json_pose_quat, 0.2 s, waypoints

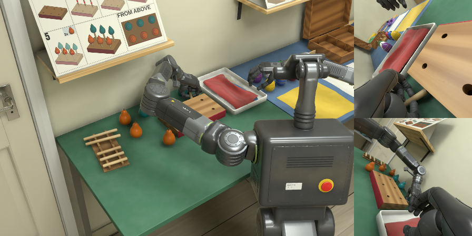R 542 55 127, 6 49 -87, 10 86 50, 26, tips 15 26 125, 21 67 126, 4 68 125, -12 68 122, -27 69 109. L 630 321 7, 12 -3 -99, -20 98 -5, 1, tips 18 -34 106, 18 -57 108, 7 -44 65, -9 -41 58, -21 -41 53. Base. Camera -870 431 1083, 78 -2 -62, -3 -100 0
{"right": {"position": [0.542, 0.055, 0.127], "rotation": [0.014, 0.057, 0.965, 0.256], "gripper": 0.026, "thumb": [0.015, 0.026, 0.125], "index": [0.021, 0.067, 0.126], "middle": [0.004, 0.068, 0.125], "ring": [-0.012, 0.068, 0.122], "little": [-0.027, 0.069, 0.109]}, "left": {"position": [0.630, 0.321, 0.007], "rotation": [0.058, -0.102, 0.993, -0.020], "gripper": 0.001, "thumb": [0.018, -0.034, 0.106], "index": [0.018, -0.057, 0.108], "middle": [0.007, -0.044, 0.065], "ring": [-0.009, -0.041, 0.058], "little": [-0.021, -0.041, 0.053]}, "base": [0.000, 0.000, 0.000]}

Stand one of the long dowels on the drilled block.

{"right": {"gripper": 0.027, "index": [0.021, 0.068, 0.126], "middle": [0.004, 0.067, 0.125]}, "left": {"position": [0.630, 0.320, 0.011], "gripper": 0.000, "thumb": [0.018, -0.036, 0.105], "index": [0.020, -0.053, 0.107], "middle": [0.007, -0.045, 0.064], "ring": [-0.010, -0.042, 0.057], "little": [-0.021, -0.040, 0.053]}}
